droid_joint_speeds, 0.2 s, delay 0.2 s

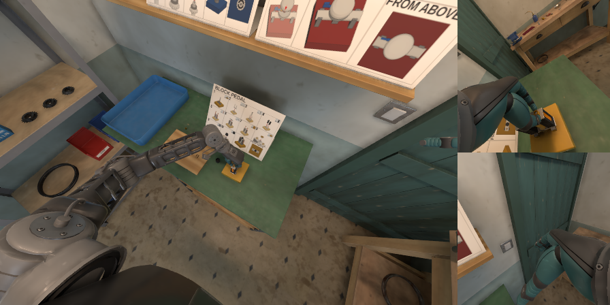R joints 113 61 -84 121 -115 98 -56, 539 -258 612, 49 29 -82, 50 -87 0, 96, tips 15 -12 123, 21 106 124, 4 106 125, -13 107 122. L joints 22 39 -38 100 70 -67 -49, 464 150 141, 0 2 -100, -18 98 1, 3, tips 15 -34 123, 16 -60 124, 7 -44 63, -10 -42 57. Torso joints 523. Base. Head 31 64. Camera 213 32 846, 38 22 -90, 51 -86 0

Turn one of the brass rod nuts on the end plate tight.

[0.00, -0.01, 0.00, -0.01, 0.00, 0.00, 0.00, 0.00, 0.000, 0.000, 0.000, 0.000, 0.000, 0.000, 0.000, 0.000, 0.000, 0.000, 0.000, 0.000, -0.39, -0.22, 0.19, 0.34, -1.29, -0.06, 1.57, 0.98, 0.000, 0.000, 0.000, 0.000, 0.000, 0.000, 0.000, 0.000, 0.000, 0.000, 0.000, 0.000, 0.000, 0.000, 0.000, 0.00, 0.00, 0.00]
